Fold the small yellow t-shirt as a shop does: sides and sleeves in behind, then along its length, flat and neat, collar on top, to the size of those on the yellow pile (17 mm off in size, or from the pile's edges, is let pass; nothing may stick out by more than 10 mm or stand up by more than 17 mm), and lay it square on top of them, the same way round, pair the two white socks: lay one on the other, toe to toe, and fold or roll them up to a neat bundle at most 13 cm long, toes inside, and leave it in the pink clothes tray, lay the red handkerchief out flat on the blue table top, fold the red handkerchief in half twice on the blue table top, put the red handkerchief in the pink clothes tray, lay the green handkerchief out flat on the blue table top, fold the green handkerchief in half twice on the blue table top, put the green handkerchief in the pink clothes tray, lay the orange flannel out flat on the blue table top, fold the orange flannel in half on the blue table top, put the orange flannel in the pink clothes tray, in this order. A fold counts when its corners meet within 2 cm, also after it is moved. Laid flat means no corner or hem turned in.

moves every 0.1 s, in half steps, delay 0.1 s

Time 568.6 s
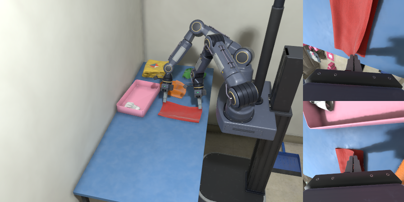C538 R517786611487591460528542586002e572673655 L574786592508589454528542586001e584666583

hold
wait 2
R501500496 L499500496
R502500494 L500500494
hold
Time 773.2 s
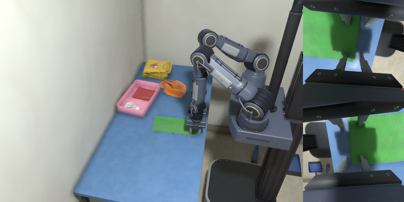C538 R565796567496600492402498520038e575661587 L559796542499600508598502481039e559659533

R503502499
R502502501500500500500
hold
R503504499
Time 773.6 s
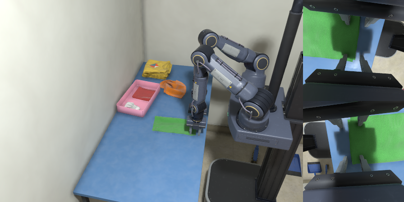C538 R565796567496600493402497520038e575660585 L559796542498600508598503481039e560659534

hold
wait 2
R503502499500500500497 L503504499500500500496
R500502500 L500504500
R498502499500500500493 L498504499500500500492
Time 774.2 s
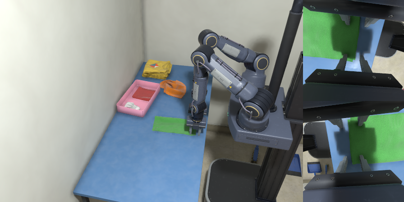C538 R565796567495600493402497520038e575660585 L559796542498600508598503481039e560659534

R496504501
R497502501499500502497 L498504499500500500496
R497502501 L496504501
R498504499500500500496 L496504501500500500497
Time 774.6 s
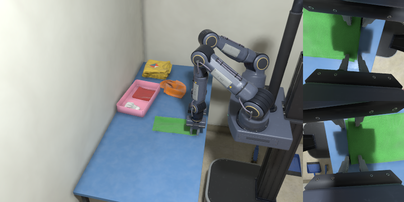C538 R564796568495600493402496520028e575660584 L559796542498600508598503481027e560659534

hold
R498502499500500500496 L498504499500498500496
R496502501 L496504499
R496502501499500502496 L496504499500500500496
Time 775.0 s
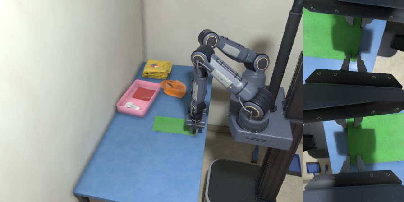C538 R563796568495600493402496520020e575661585 L558796543498600508598504482020e560659534

L496504499
R498504499500500500496 L498504499502500501496
R497504501 L498504499
R497502501500500500494 L496504499499500502494
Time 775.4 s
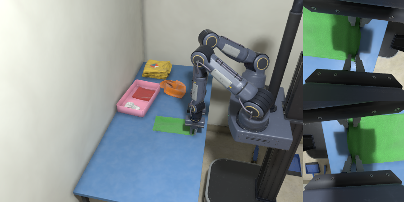C538 R562796568494600493402495520012e575661586 L557795543497600509598504481012e559659533

R497502501499500502494 L496504499499500502494
R499504502499500502495 L497504497
L499504497
hold
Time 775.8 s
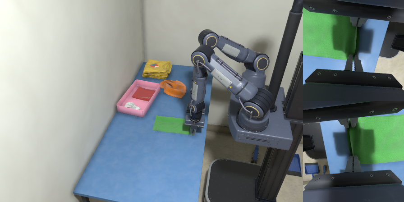C538 R561796568493599493402494520002e575661585 L556795543496600509598505481005e559659533

L501504498500498500490
hold
L501508496498500499500
hold
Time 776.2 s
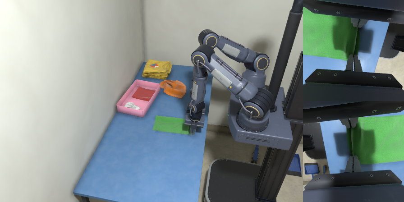C538 R561796568493599493402494520002e575661585 L556795543496599510598506482002e560659533

hold
R502498501 L502504494
R502494501501500498500 L502498494
R500488500 L501494496499500497500
